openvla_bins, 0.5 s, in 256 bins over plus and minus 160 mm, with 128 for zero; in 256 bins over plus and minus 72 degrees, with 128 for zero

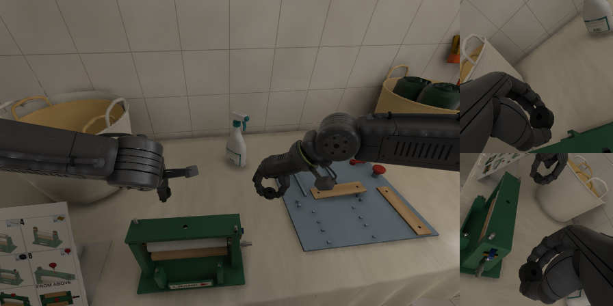R 94 93 486, 0 78 63, -93 -22 28, 22, tips 12 20 104, 20 55 105, 5 55 106, -9 36 47, -18 35 43. L -157 93 484, 0 78 63, 33 59 -73, 21, tips 11 -22 104, 20 -57 105, 5 -55 105, -8 -36 47, -18 -35 43. Base. Camera 660, 0 -77 -63

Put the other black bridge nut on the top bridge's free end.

128 128 128 128 128 128 23 128 128 128 128 128 128 128 128 128 128 128 128 128 128 128 128 128 128 128 128 128 20 128 128 128 128 129 128 128 128 128 128 128 128 128 128 128 119 193 127
